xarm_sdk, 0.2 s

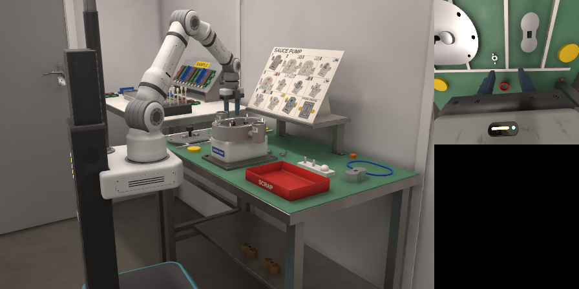R 545 290 114, 0 -1 -100, 98 21 0, 48. Base. Camera -307 -1525 529, 38 89 -27, 92 -40 -2
arm.set_servo_cartesian([544.6, 290.5, 113.7, -179.9, 0.3, 102.2])
arm.set_gripper_position(371)
base.move(0.0, 0.0, 0.0)

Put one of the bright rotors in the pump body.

arm.set_servo_cartesian([571.7, 336.5, 81.4, -180.2, 0.0, 102.2])
base.move(0.2, 0.0, 0.0)
